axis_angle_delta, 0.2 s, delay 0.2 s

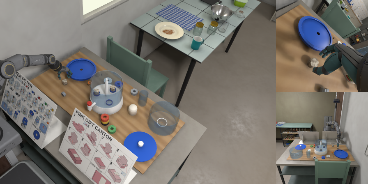R 645 135 76, -13 5 -99, 93 -34 -14, 45, tips 13 10 104, 20 68 106, 5 68 105. Base. Camera -43 -874 1317, 57 34 -75, 62 -78 11

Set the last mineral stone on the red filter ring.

position: 0.0 0.0 -3.1; rotation: 0.50 -0.65 0.57 0.1; gripper: 4.5; thumb: 0.0 0.0 0.0; index: 0.0 0.0 0.0; middle: 0.0 0.0 0.0
